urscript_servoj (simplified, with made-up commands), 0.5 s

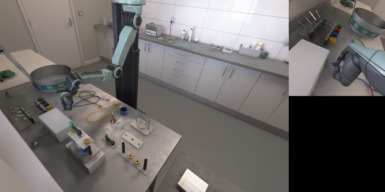R joints 55 28 80 -24 -98 97, 386 -549 52, 34 -8 -94, -85 -47 -26, 0, tips 21 43 127, 25 68 130, 8 54 76, -13 52 68. Torso joints 703. Base. Camera 1232 -342 745, -74 32 -59, 35 94 7
servoj([0.9520, 0.4867, 1.3984, -0.4130, -1.7169, 1.6969])
rq_move(255)
set_thumb([0.021, 0.043, 0.127])
set_index([0.025, 0.068, 0.130])
set_middle([0.008, 0.054, 0.076])
set_ring([-0.013, 0.052, 0.068])
set_torso([0.703])
set_base([0.000, 0.000, 0.0000])

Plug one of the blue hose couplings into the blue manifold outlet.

servoj([0.9579, 0.6581, 1.0845, -0.4074, -1.7771, 1.7038])
set_thumb([0.028, 0.070, 0.111])
set_index([0.031, 0.040, 0.109])
set_middle([0.008, 0.053, 0.077])
set_ring([-0.013, 0.051, 0.068])
set_base([0.000, 0.000, 0.0001])
